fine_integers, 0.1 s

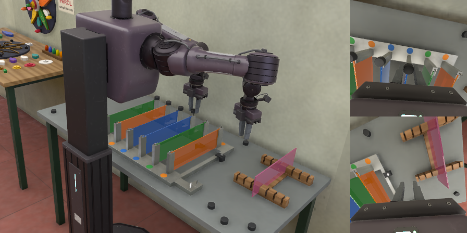R 386 -358 181, 0 0 -100, -26 -97 0, 22. L 474 -17 142, 0 0 -100, 9 -100 0, 26. Base. Camera -792 -1054 891, 66 61 -44, 69 -72 6
38551,-35763,18102,31148,-4052,34,2223,47383,-1699,14241,-31368,-1403,46,2598,0,0,0

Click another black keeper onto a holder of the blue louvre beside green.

38549,-35769,18102,31150,-4051,16,2223,47380,-1726,14104,-31376,-1404,26,120,-4,-4,0
